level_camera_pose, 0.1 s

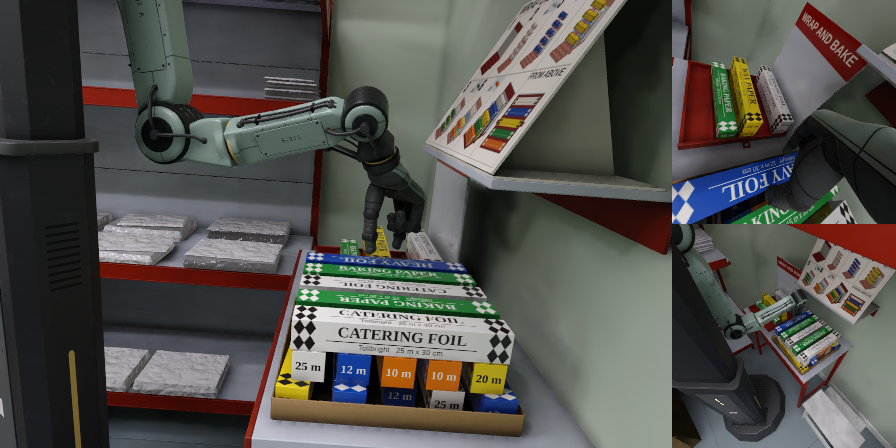R 112 250 862, -5 100 -3, 71 6 70, 35, tips 20 18 149, 19 93 150, 8 52 89, -13 49 79. Base. Camera 1210, 2 25 97, 100 -7 0
R528563466495600497571506570035t500500500i500500500m500500500r500500500 B500500500

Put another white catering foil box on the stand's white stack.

R527562451496600498560504580036
